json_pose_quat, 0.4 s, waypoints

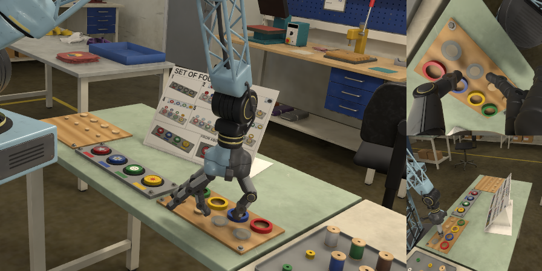R 479 -362 42, 0 0 -100, -42 91 0, 53, tips 0 -39 176, 30 124 157, 0 37 178, -30 123 159. Camera -482 -787 615, 83 43 -34, 49 -87 9
{"arm": {"position": [0.479, -0.362, 0.042], "rotation": [0.002, -0.217, 0.976, 0.002], "gripper": 0.053, "thumb": [0.000, -0.039, 0.176], "index": [0.030, 0.124, 0.157], "middle": [0.000, 0.037, 0.178], "ring": [-0.030, 0.123, 0.159]}}

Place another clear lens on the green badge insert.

{"arm": {"position": [0.476, -0.360, 0.031], "thumb": [0.000, -0.038, 0.176], "index": [0.030, 0.125, 0.157], "ring": [-0.030, 0.125, 0.156]}}
